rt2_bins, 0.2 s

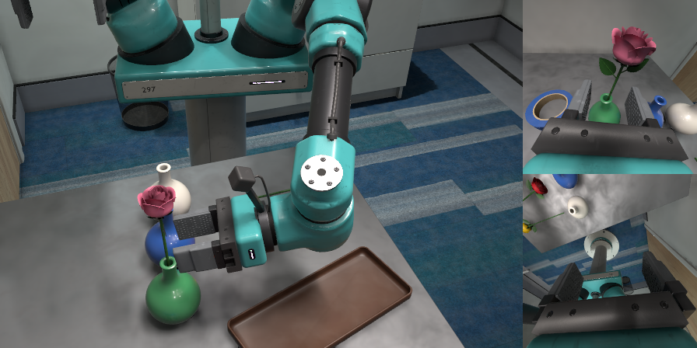R 543 -230 355, 0 0 -100, 0 -100 0, 94. L 809 -81 142, 1 -99 -15, -100 1 -9, 55. Camera 1333 -50 700, -76 10 -65, 13 99 1

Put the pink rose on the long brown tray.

0 128 128 128 128 128 128 0 128 115 126 128 128 128 137
